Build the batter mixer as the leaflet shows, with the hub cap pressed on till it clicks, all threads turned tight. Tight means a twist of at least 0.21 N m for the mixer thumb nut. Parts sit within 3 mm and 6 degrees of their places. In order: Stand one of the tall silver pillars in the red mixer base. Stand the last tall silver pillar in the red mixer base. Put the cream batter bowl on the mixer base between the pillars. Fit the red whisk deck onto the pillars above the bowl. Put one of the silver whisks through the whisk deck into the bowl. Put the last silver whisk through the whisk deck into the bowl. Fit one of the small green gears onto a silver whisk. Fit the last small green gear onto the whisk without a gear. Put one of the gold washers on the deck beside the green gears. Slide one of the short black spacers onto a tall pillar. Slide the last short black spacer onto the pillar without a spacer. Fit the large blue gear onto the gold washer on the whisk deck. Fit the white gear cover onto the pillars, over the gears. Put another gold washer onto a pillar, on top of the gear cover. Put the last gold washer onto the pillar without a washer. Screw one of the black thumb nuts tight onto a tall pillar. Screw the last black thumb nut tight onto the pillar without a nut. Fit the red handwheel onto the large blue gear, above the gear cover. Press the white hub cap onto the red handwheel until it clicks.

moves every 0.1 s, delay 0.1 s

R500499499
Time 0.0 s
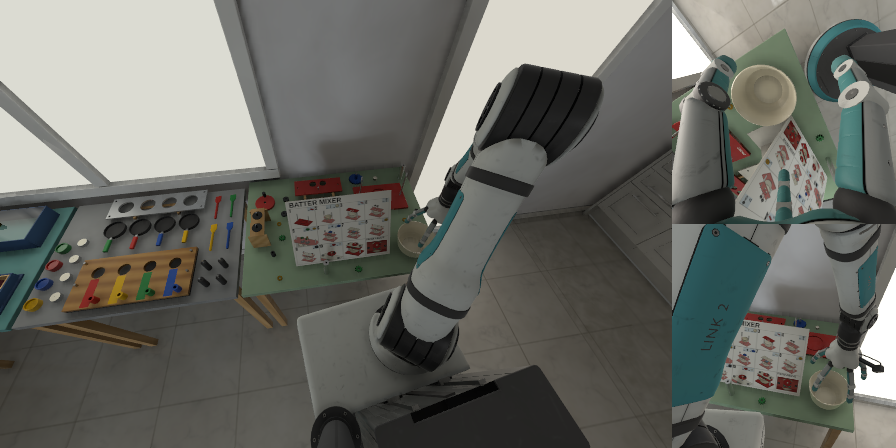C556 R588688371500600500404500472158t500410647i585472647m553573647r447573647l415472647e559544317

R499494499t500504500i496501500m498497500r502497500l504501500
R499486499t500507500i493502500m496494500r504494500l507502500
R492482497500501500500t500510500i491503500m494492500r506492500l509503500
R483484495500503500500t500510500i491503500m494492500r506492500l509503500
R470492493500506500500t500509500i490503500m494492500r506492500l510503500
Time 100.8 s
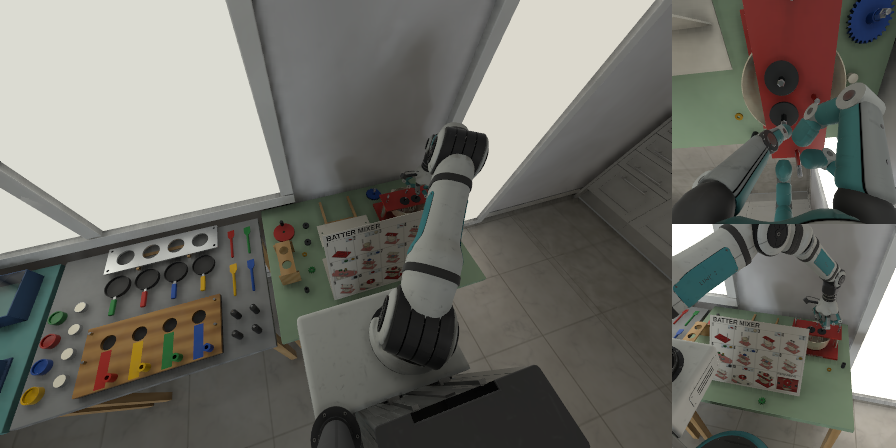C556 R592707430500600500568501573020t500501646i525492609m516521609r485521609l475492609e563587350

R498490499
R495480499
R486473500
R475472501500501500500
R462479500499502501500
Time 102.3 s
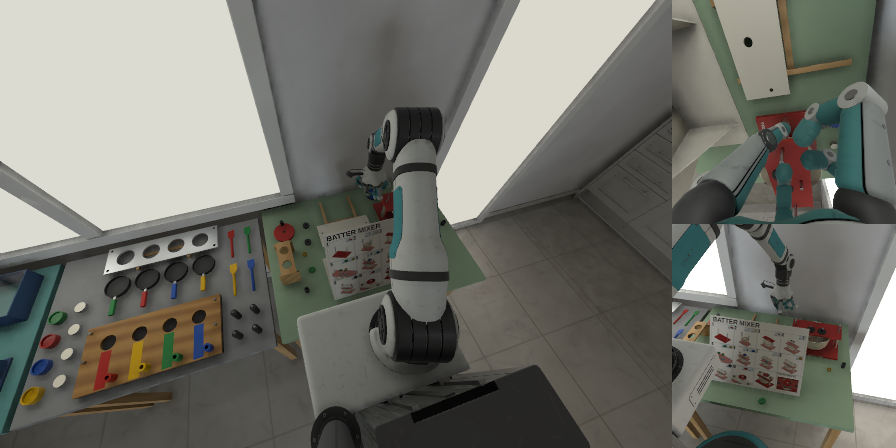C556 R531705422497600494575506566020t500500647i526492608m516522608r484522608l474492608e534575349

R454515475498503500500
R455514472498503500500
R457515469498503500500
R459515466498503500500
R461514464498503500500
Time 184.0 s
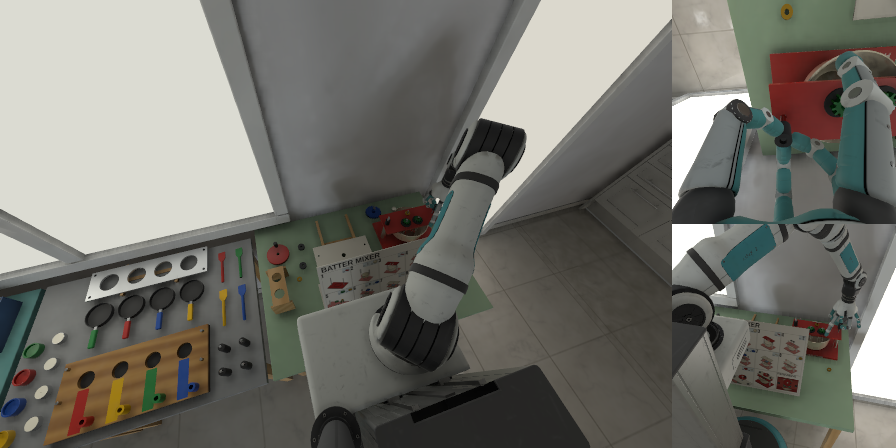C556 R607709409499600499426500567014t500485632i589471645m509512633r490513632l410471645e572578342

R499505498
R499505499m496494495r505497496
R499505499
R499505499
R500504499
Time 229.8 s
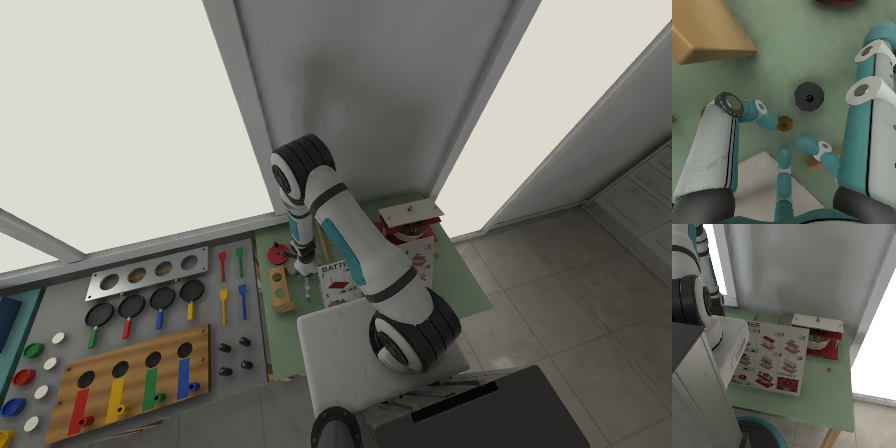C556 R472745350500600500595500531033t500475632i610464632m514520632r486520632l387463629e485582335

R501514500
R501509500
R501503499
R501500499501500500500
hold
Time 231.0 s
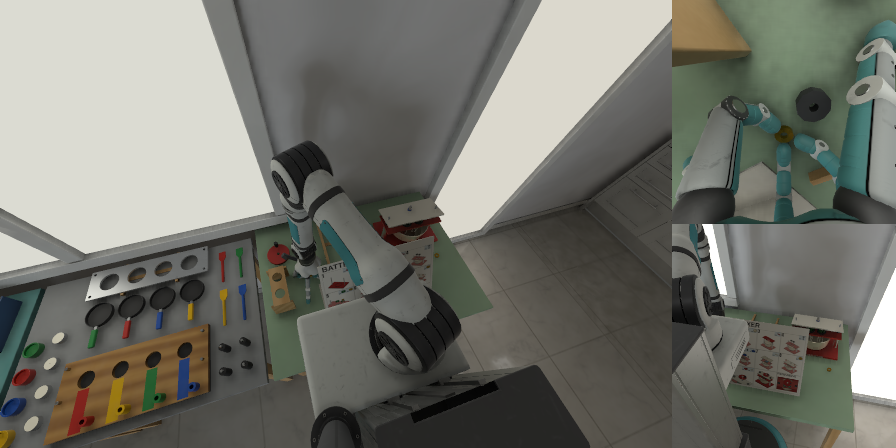C556 R472749350500600500595500531020t500482632i611464631m511515633r489515632l387463629e484586336

Rt500511492i498501502m493491493r507491493l505502504
R501498499t500512491i495502504m493490492r507490492l507502506
R502490499t500510493i495502504m494491494r506492494l506502505
R502481500t500511492i495501504r507492493l506502505
R505468502i494502505m494490492r507491492l506502505
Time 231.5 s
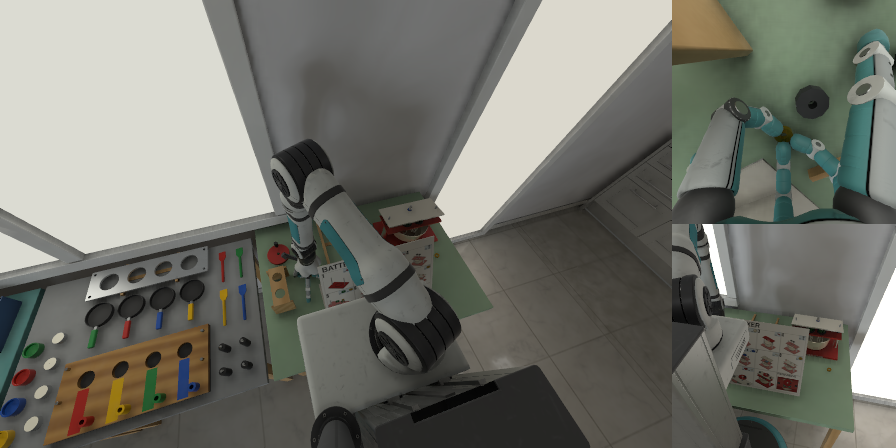C556 R473745350500600501595500531016t500484631i605466636m509513631r490513631l394466635e485582335

R510459504t500512491i494502504r508491492l506502504
R517456508500499500500t500512490i497501502l506502504
R523457512
R530460515499499500500t500513489i496501502m494489491r508490491l506502504
R534464517499499499500
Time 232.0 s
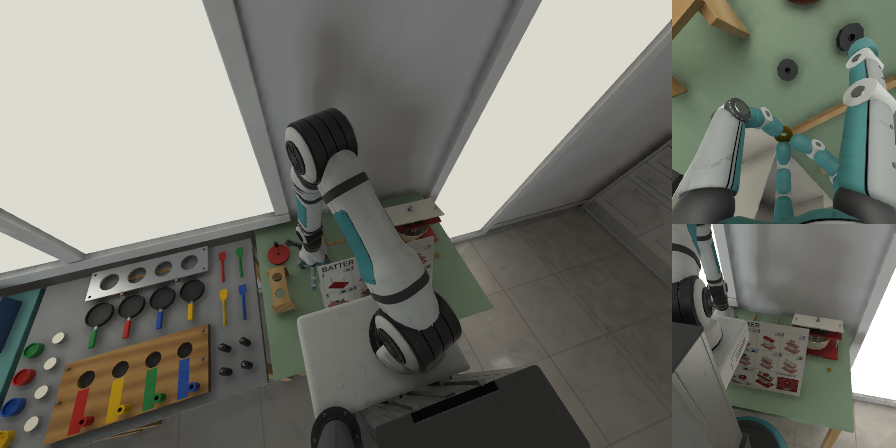C556 R482724356500600501595500532016t500484632i600468640m509513631r490513631l402468641e498563331

R538468519500499499500t500513490i495502503l505502503
R540471521500498500500i495502503m494489492l502501501
R542475522
R543477523500499500500t500512490i496501502r508491491l501500500
R544479523500499499500m495490492l502500501
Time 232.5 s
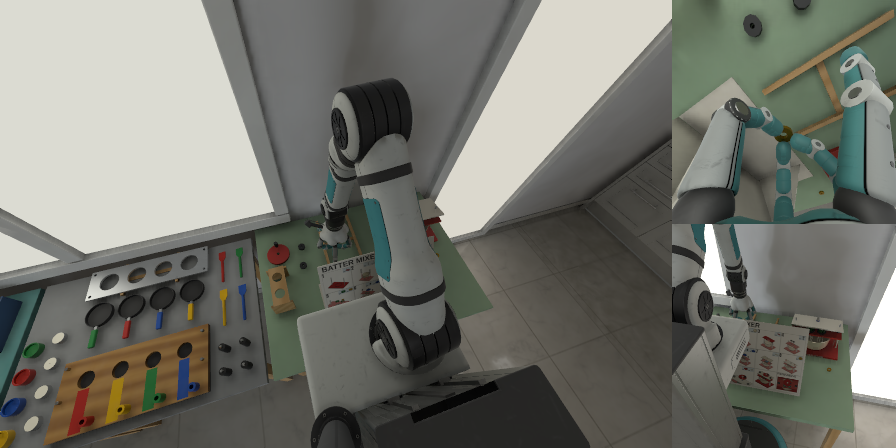C556 R503709367499600500594501535016t500484632i593470644m509513632r490512632l407470644e516552329

R544480523500498499500i498501501l502501501
R545480523i498501501l503501501
R545480523500499500500
R545481523501498500500
R544481523
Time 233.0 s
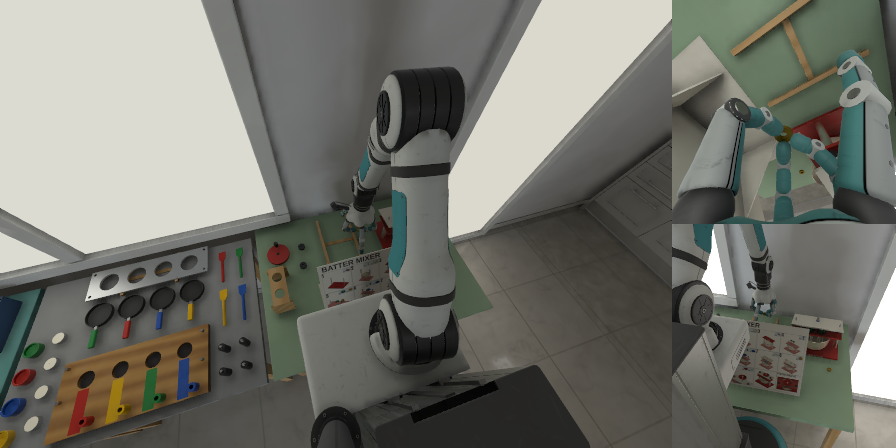C556 R526699380499600500593501537016t500484632i590471645m509513632r490513632l411471645e531548328

R544481523500499499500
R544481523500499499500t500511491i499500500m495490493r508492492
R542485522500498500500
R538491520
R531502516500499499500
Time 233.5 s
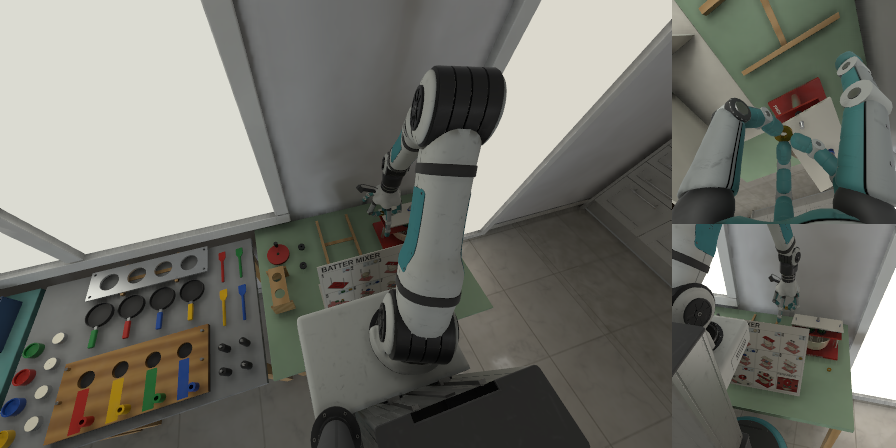C556 R549691392499600500592501540016t500484632i589471645m510512632r491513632l411471645e542549328

R523511512m494492493r507491492
R513518507
R506519503501500500500
R502513499r506491492
R501505499
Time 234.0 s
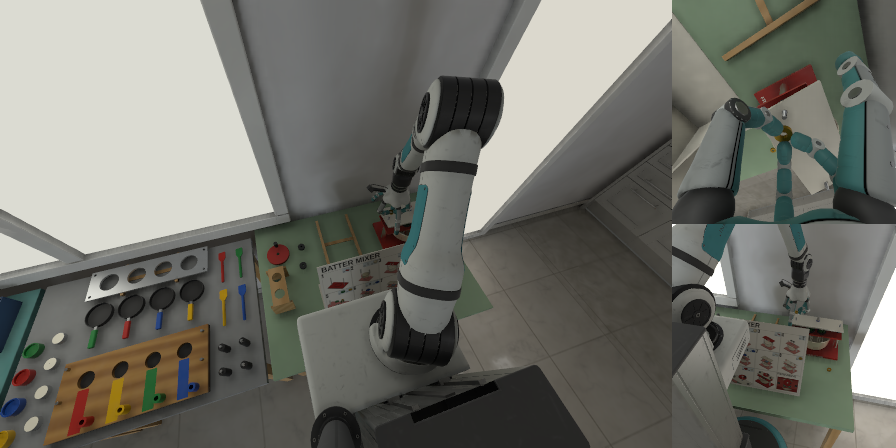C556 R555699395499600500591500540016t500484632i589471645m510512632r491513632l411471645e546555334

hold
hold
hold
hold
hold
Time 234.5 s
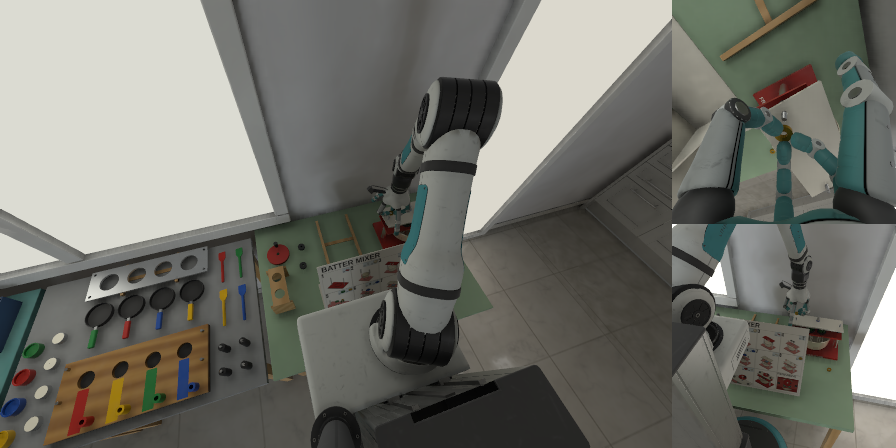C556 R555699395500600501591500540016t500484632i589471645m510513632r491513632l411471645e546555334

R499499498
hold
hold
hold
R500500499
R500503500
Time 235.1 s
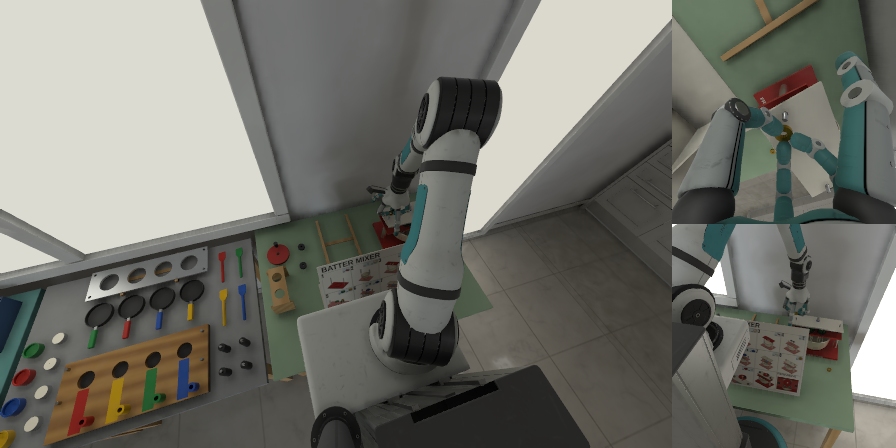C556 R555699395500600501591500540016t500484632i589471645m510513632r490513632l411471645e546555334

R500505500
R500505500
R500504500501499499500
R500505499
R500505499
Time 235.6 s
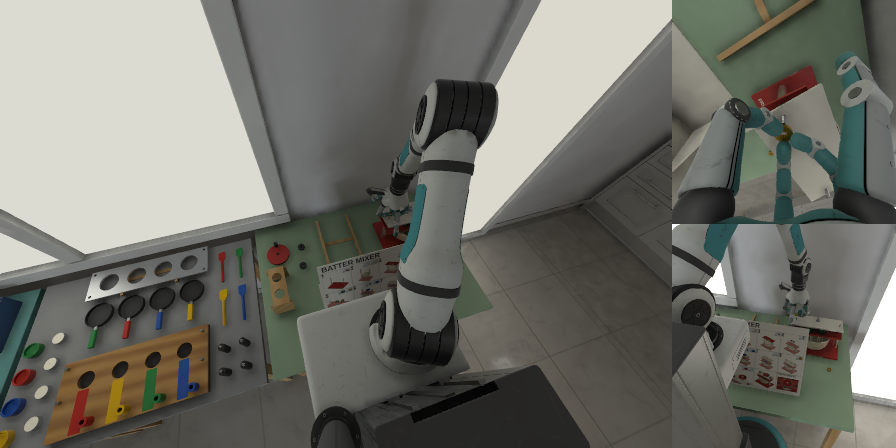C556 R555702395501600501591499541016t500484632i589471645m510513632r490513632l411471645e546557336

R501505499
R501505499
R500505499
R500505499
R500505499
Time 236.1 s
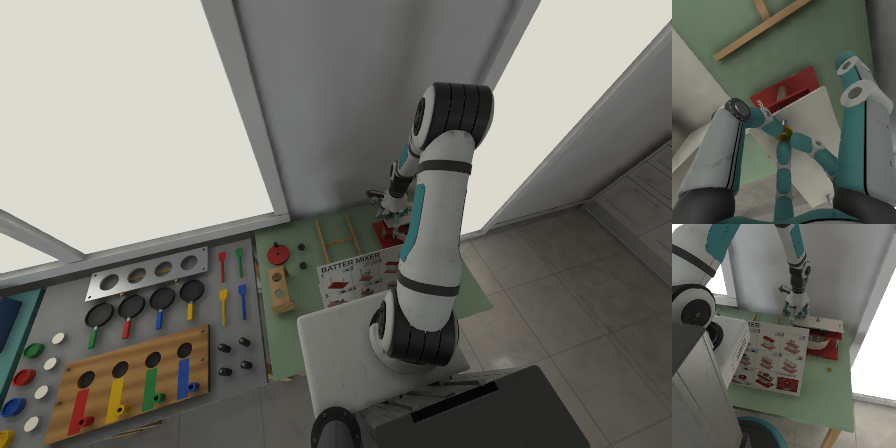C556 R555705396501600501591499541016t500484632i589471645m510513632r490513632l411471645e546559337

R500505499
R500505499
R500505499
R500505499
R501505499
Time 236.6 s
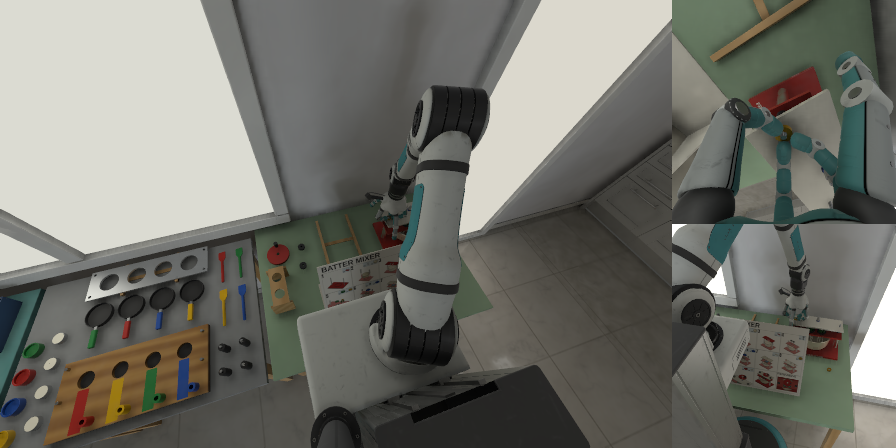C556 R555709396501600501591499541016t500484632i589471645m510513632r490513632l411471645e546561339

R501505499
R500504499t500510492m493493493
R500502499
R500502499
R500499499
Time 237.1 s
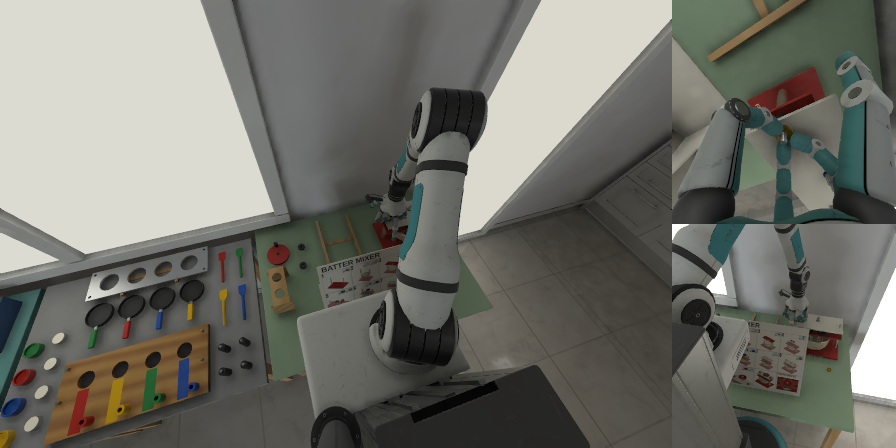C556 R555710396501600501591499541016t500484632i589471645m509513632r490513631l411471645e546562340

hold
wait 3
Rt500511492m493492493r508491492
Rt500507495m496495496r505494495
Rt500501499m499499499r501499499
R500498499t500499500m500501500r500501500
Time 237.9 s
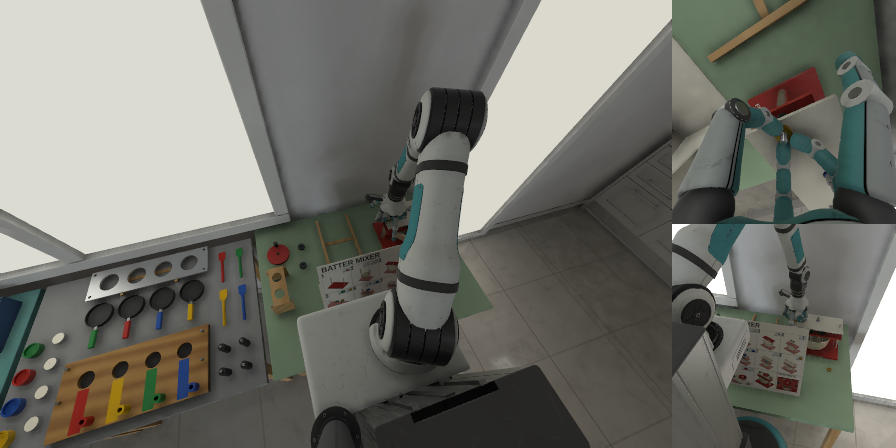C556 R555710396501600501591499541016t500484632i589471645m509513632r490513632l411471645e546562340

Rm501501500r499501500
Rt500498500
Rt500498500m501502500r499502500
R501496499t500495500i509497495m503504500r497504500l491497495
R502489500t500493501i513496492m504506501r496506501l487496492
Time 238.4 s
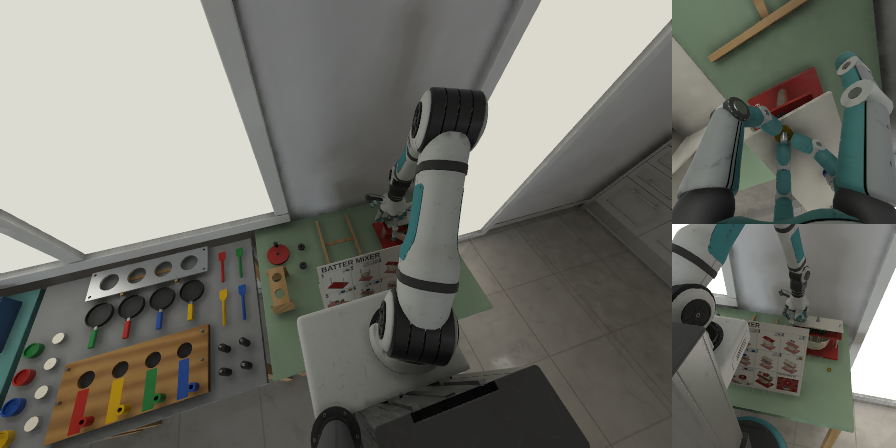C556 R555710395501600501591499541020t500482632i589471645m510514632r489514631l410471645e546561340

R506481501500496500500i513496492l487496492
R516479503500490500500i512496492l488496492
R529481505500483500500i509497494l491497494
R542487505499475500500i507497494m501501500l493497494
R550492504499469500500i506498495l494498495
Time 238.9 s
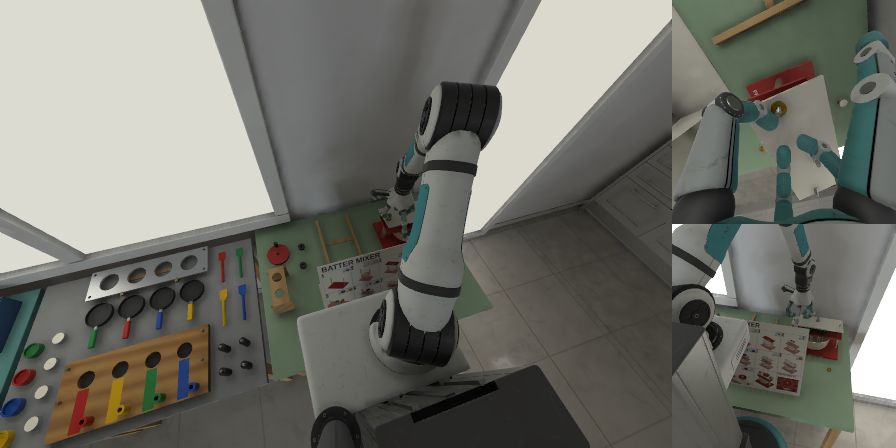C556 R564701397500600501582499557033t500476633i607465634m514519633r485520633l392465634e552558336

R553496499500465500500
R552498492500463499500i503499497
R550499484500462499500
R546501480500464499500
R540506476500466499500
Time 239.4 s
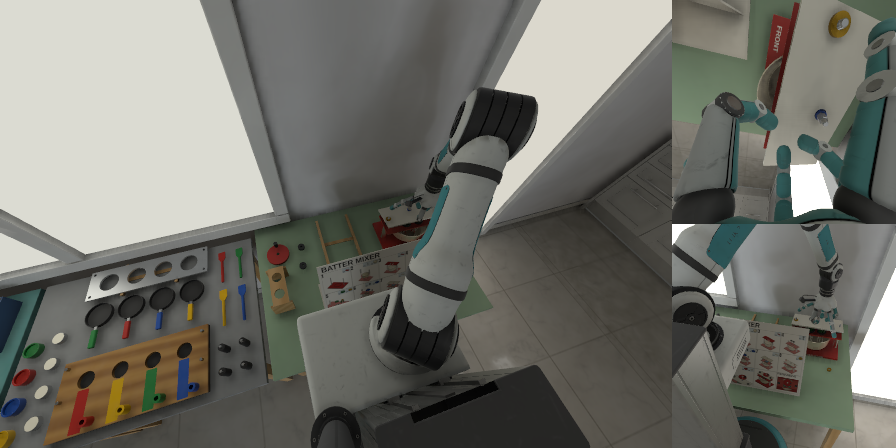C556 R591700394500600501530499595033t500475633i612464629m514520633r485520633l387463629e565560332

R534513474500469499500
R529519472499472500500
R525525472499476500500
R520532474500480499500
R515538477500483499500
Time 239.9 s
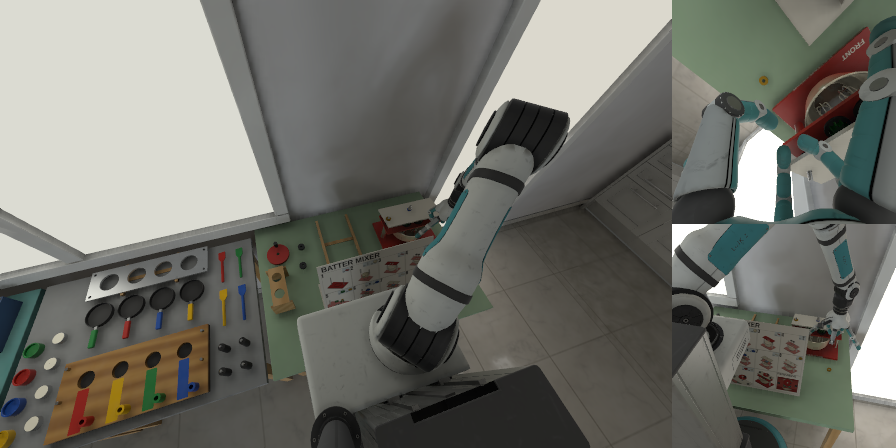C556 R608710380499600500479500598033t500475633i612463629m514520633r485520633l387463629e576565331

R511542481500487500500
R508546485500491500500
R505548490500494499500
R503545493500496499500
R501535496
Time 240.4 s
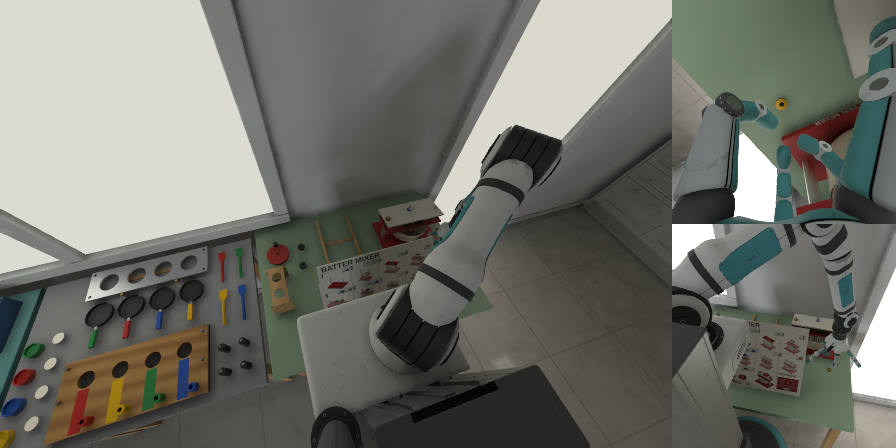C556 R612734373500600499460500592033t500475633i612463629m514520633r485520633l387463629e585583336

R500523498501499500500
R499511499
hold
R499499499
hold
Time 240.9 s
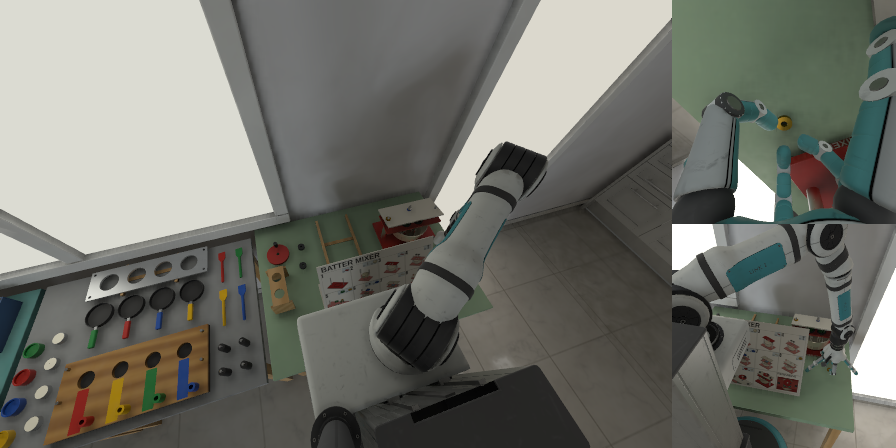C556 R613743372500600500459500591033t500475633i612463629m514520633r485520633l387463629e586588338

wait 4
R499498498
hold
R499499499
hold
hold
R500503499500500499500
R500508499
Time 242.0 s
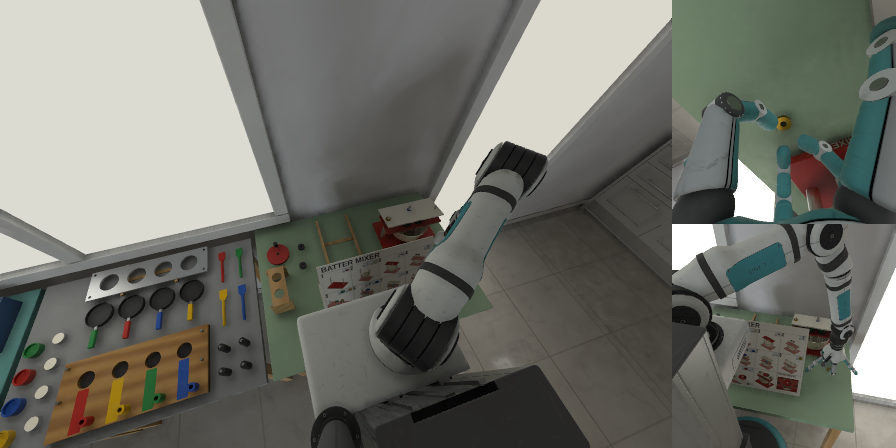C556 R613744372500600500459500591033t500475633i612463629m514520633r485520633l387463629e586588338

R499513500
R499514500
R500510499
R500504499
hold
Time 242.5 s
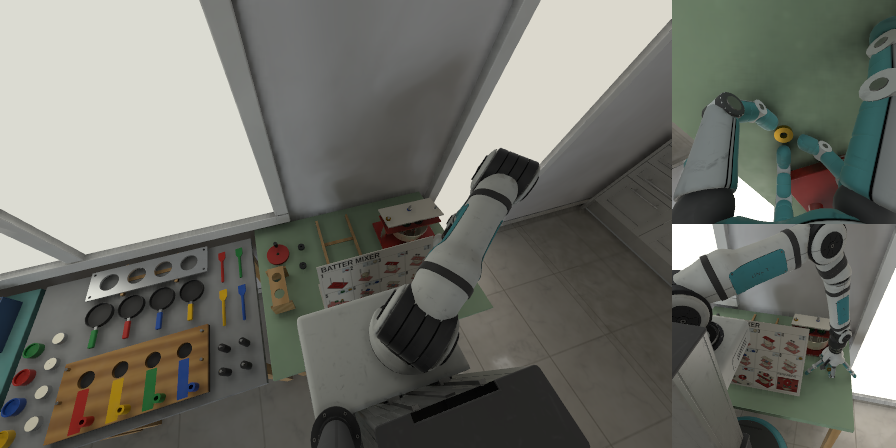C556 R613749372500600500459500591033t500476633i612463629m514520632r485520632l387463629e587593339

hold
Rt500503500m499498500r502498500
Rt500506500m496495500r504495500
Rt500509500m494492500r506493500
Rt500501499m499499499r501499499
Rt500507495i499500502m496494496r504494496l503501502
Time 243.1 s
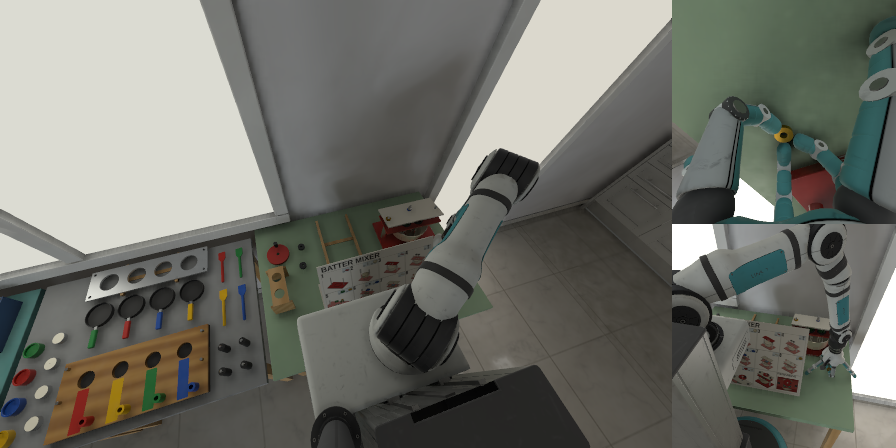C556 R613749372500600500459500591019t500483632i612463629m510514632r490514632l387463629e587593339

Rt500513490i497501503m493490491r507490491l506502505
R500495499t500515490i494502505m491488491r509488491l506502505
R499486499i494502505l506502505
R499474500i494502505l506502505
R499459502i494502505m492489490r508488490l506502505
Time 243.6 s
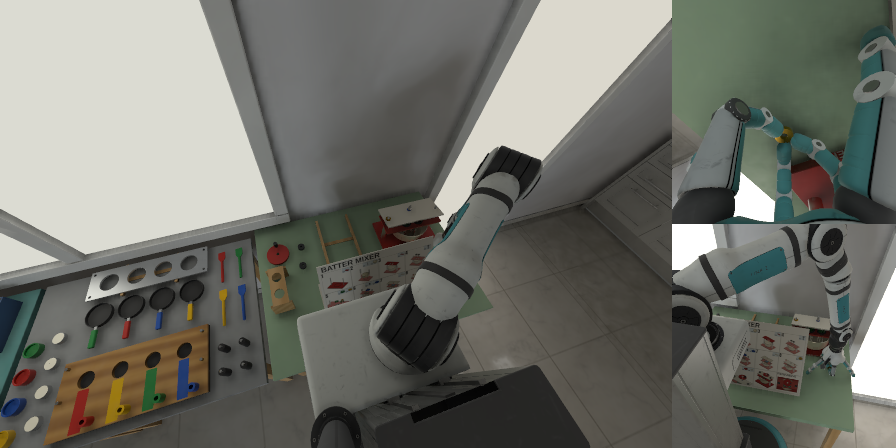C556 R613744372500600500459500591016t500485631i606465634m509513632r490513632l395466636e586589338

R499449505500499500500i494502504l506502504
R497445509500497500500i494502504r508489490l506502504
R496446514500496500500i494502504l506502504
R496448520500495500500i494502504l506502504
R495451526499493501500i493502504
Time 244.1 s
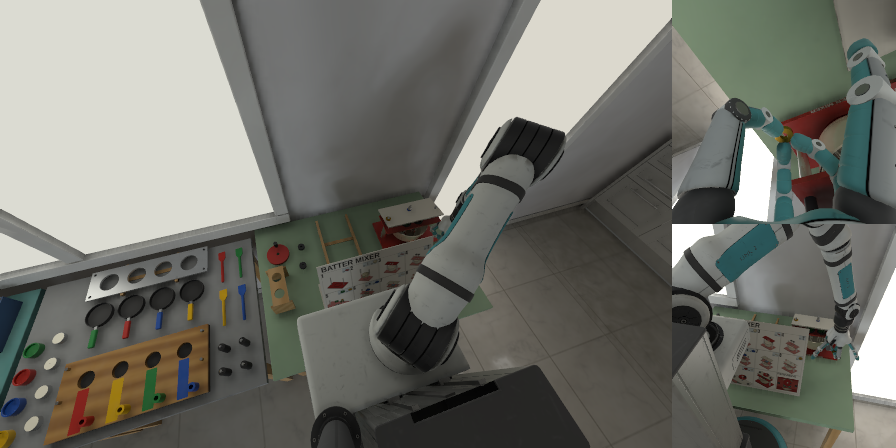C556 R612717379501600501454500589016t500485631i597468641m509513632r490513632l404469642e578569333

R494457534499491501500i493502504l502501501
R493462540500490500500
R492466544500490500500i496502502
R492472543500490500500t500512491l502500500
R493481537500490500500
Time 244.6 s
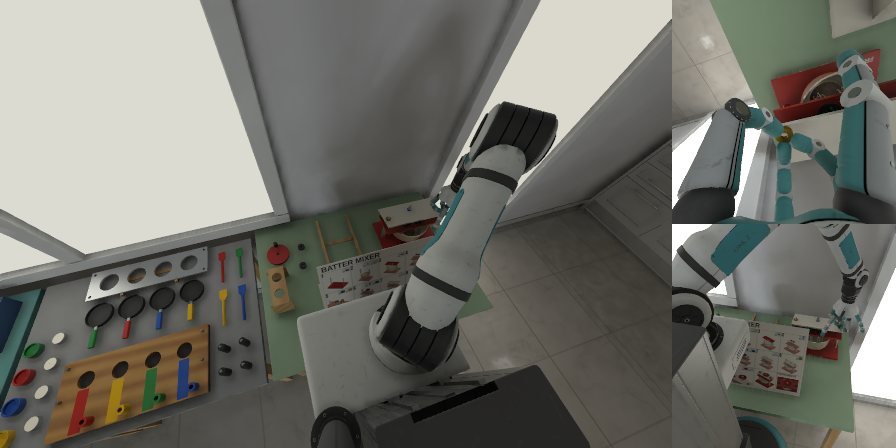C556 R608697400501600499439501579016t500485631i590471645m509513632r490513632l407470643e571566335

R495492528500492500500l503501501
R496505517m493490491r508490491l503501501
R498512507501498500500t500512490r508491491
R499509501m493491491
R500502500
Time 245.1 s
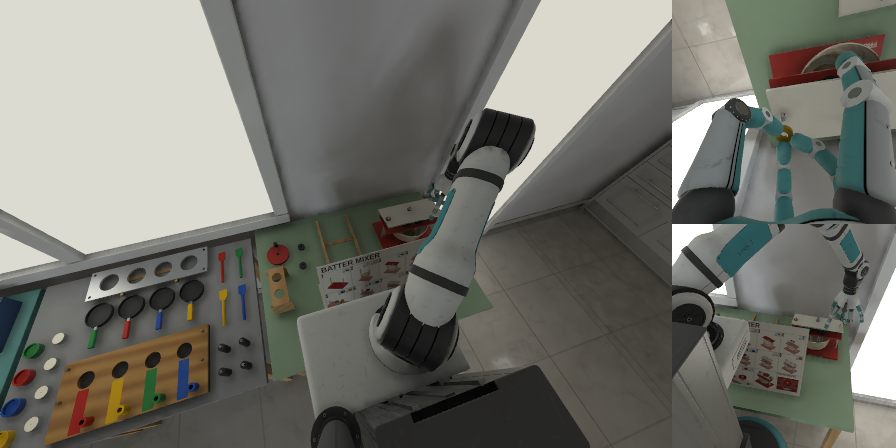C556 R607699409500600500433501574016t500485632i589471645m510513632r490513632l411471645e570571339

Rr507491492
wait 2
R499500499
R499502498
R500504498499500499500
R500505499
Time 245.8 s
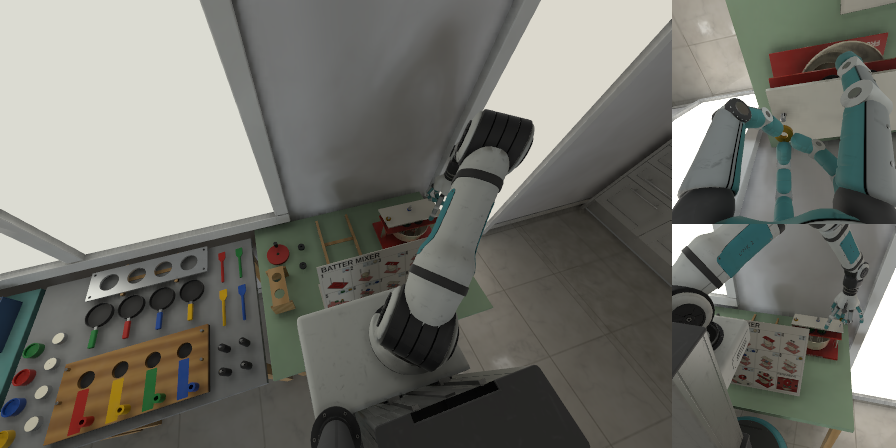C556 R607700409501600500433501574016t500485632i589471645m510513632r490513632l411471645e570572340

R499505499499500498500
R499505499499500498500
R499504498
R500504498
R500505498
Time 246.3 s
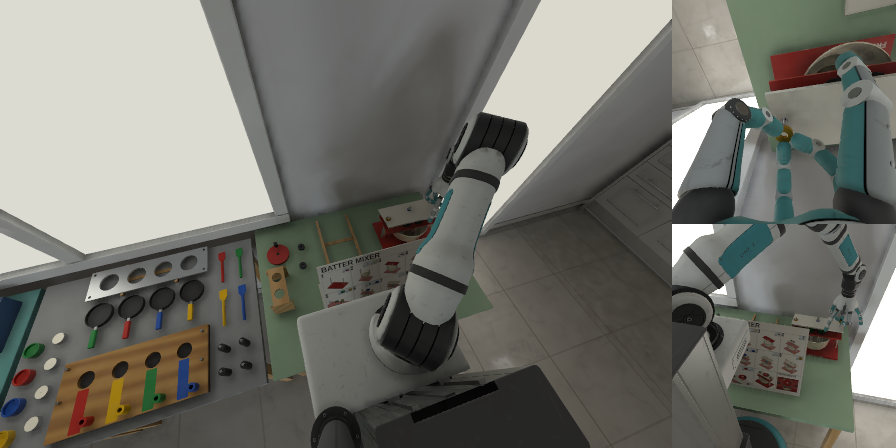C556 R607703409503600498433504574016t500485632i589471645m510513632r490513632l411471645e570574341

R500505499
R500505499
R500504499
R500504499
R499504499
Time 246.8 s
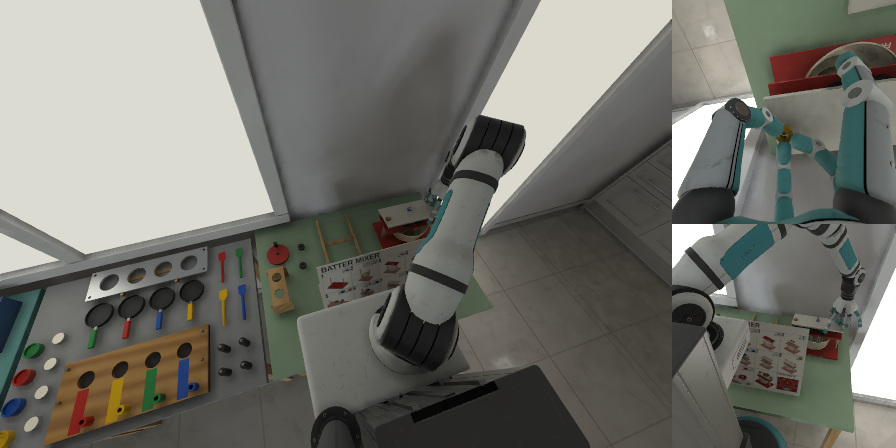C556 R607706409503600498433504574016t500485632i589471645m510513632r490513632l411471645e571576342

R499505499
R499505499
R500505499
R500504499
R499504498m493492492r508492492
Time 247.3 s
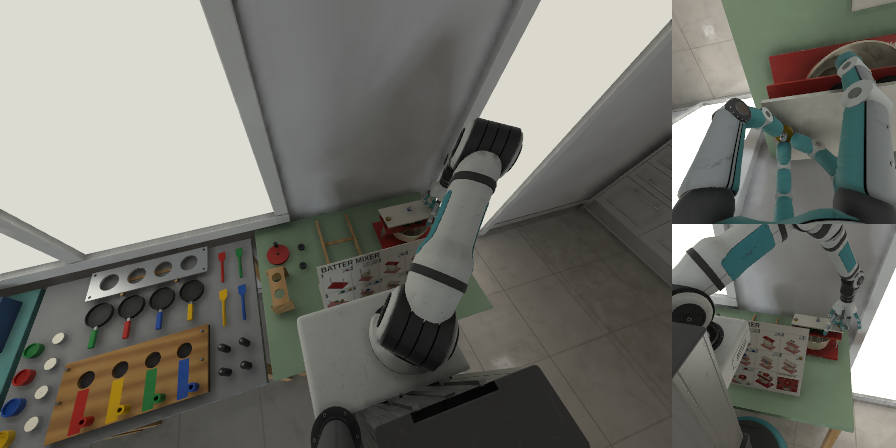C556 R607709409503600498433504574016t500485632i589471645m509513632r490513632l411471645e571579343

R499504498
hold
hold
R499499499m492491491
hold
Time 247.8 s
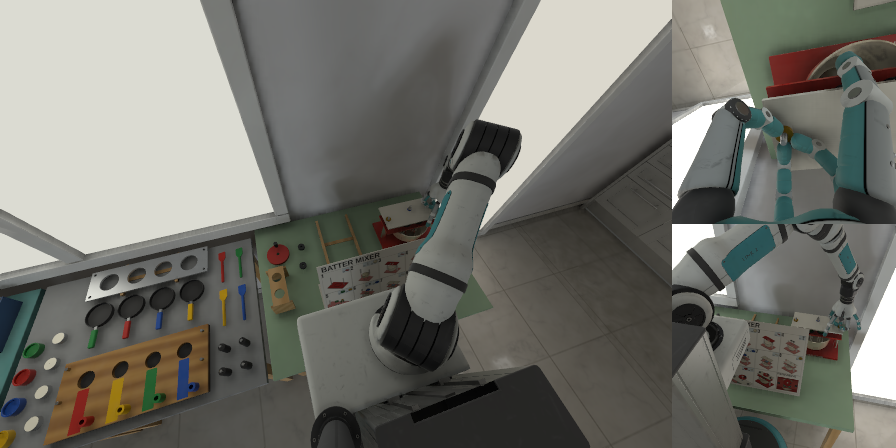C556 R607710409503600498433504574016t500485631i589471645m510513632r491513632l411471645e571579343

hold
hold
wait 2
Rt500507495m495495496r505495496
R500498499t500501500m499499500r501499500
Rt500499500m500501500r500501500
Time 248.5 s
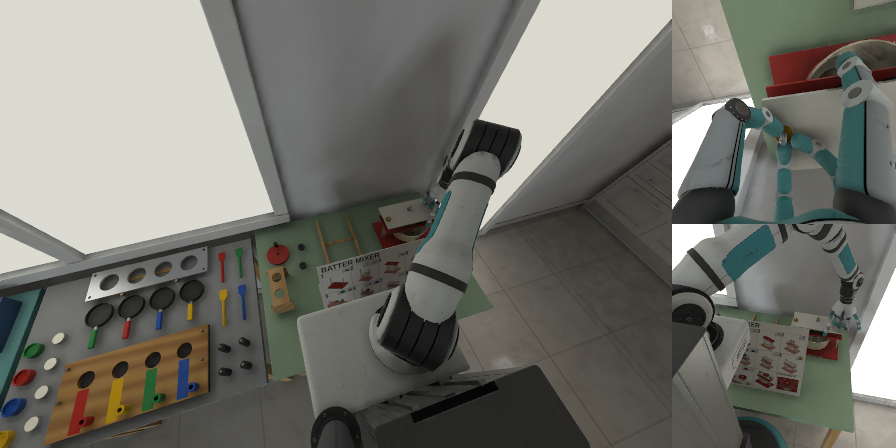C556 R607710409503600498433504574016t500485631i589471645m510513632r491513632l411471645e571579343

Rm501501500r499501500
R499499498t500498500
Rt500498500m501502500r499502500
Rt500495500i503499499m503504500r497504500l497499499
R500497499
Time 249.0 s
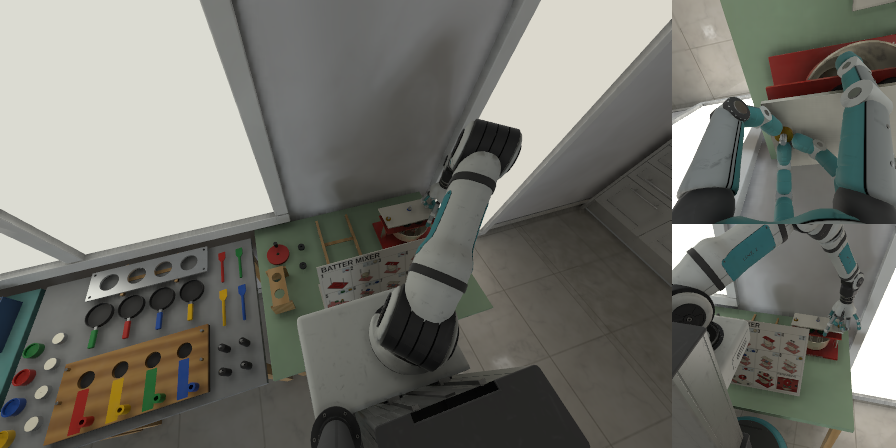C556 R607710409503600498433504574021t500482631i590471645m511515632r489515632l411471645e571579343

R500490499
R499481499t500498500i507498496l492498496
R499476499501500502500t500498501i512496492l487496492
R499477499502500503500i513496492l485495490
R500485499i512496491m501501501r499501501l488496491
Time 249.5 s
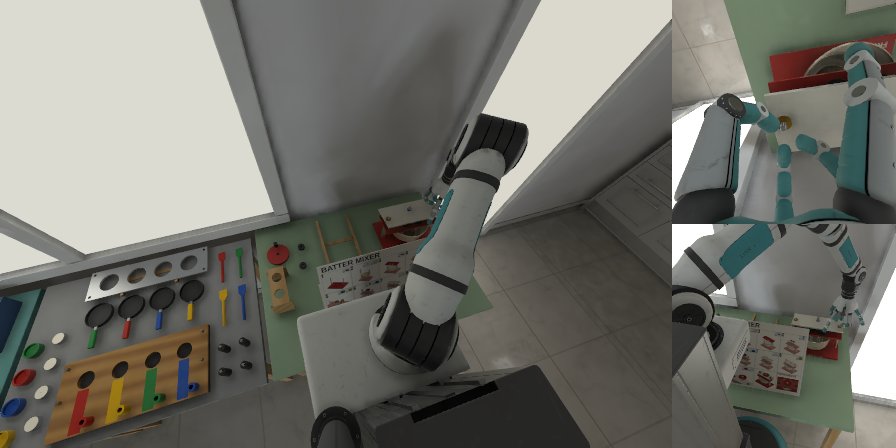C556 R607702409501600499433501574029t500477632i602467638m513518632r487518632l397467637e571573340

Ri510497492l491497493
Ri505498496l494498495
Ri503499498
Ri504499496
Ri503499497l499500499
hold
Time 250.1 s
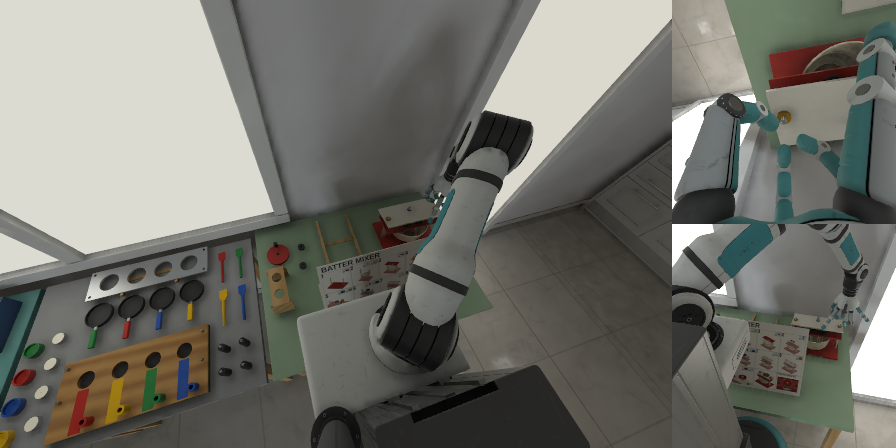C556 R607701409500600500433501574030t500477632i610465632m514519633r486519633l389464631e570573340

Rt500492506i499500500m505506506r495506506l502501501
Rt500474515i490503507m517523515r483523515l510503508
Rt500451516i481506512m529541515r471541515l519506512
Rt500444508i480506511m530542508r470542508l520506511
Rt500460500m524534500r476534500l515505507
Rt500479497m514519497r486519497
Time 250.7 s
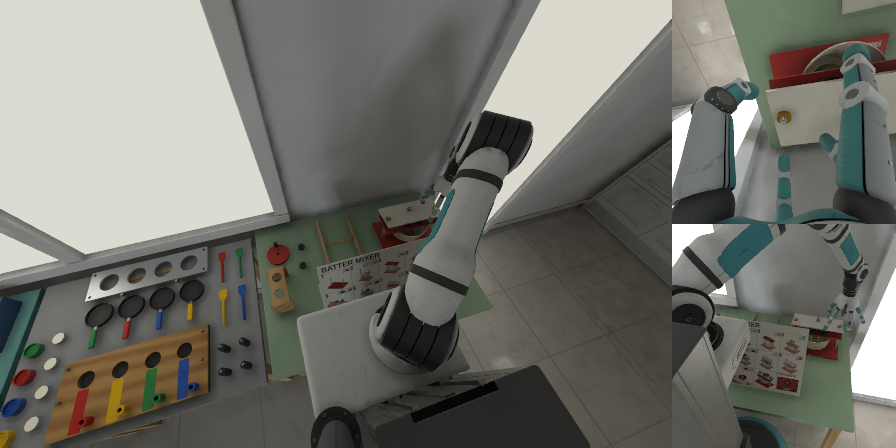C556 R607701409500600500433501574134t500423650i590471645m543560650r457560650l410471645e570573340

Rt500493498
Rt500497499
R499497498t500504499i497501500m500499499r500499499l503501500
R497490497t500508499i494502500m497496499r503496499l506502500
R493484496t500511499i492503500m495493499r505493499l508502500
